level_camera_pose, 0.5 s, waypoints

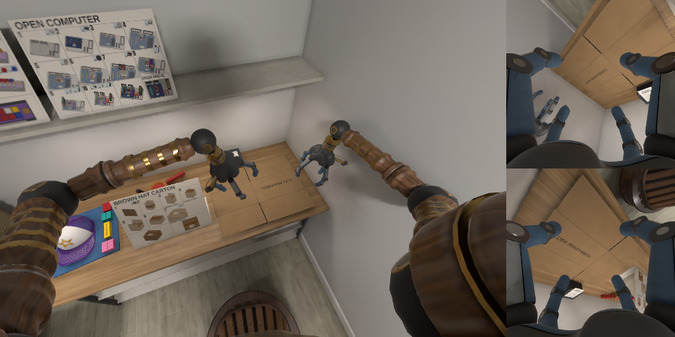R 303 826 630, -26 96 -9, -91 -27 -33, 129, tips 0 -75 179, 74 0 179, 0 74 179, -74 0 179. L -60 698 485, 34 93 10, -89 36 -27, 130, tips 0 75 179, 74 0 179, 0 -74 179, -74 0 179. Base. Camera 1092, 0 78 62, 100 0 0
R576707408474596491409473467129t500500500i500500500m500500500r500500500 L485675371534593510411536473130t500500500i500500500m500500500r500500500 B500500500

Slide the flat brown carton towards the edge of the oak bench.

L485675372534593510411536473130 B494553528
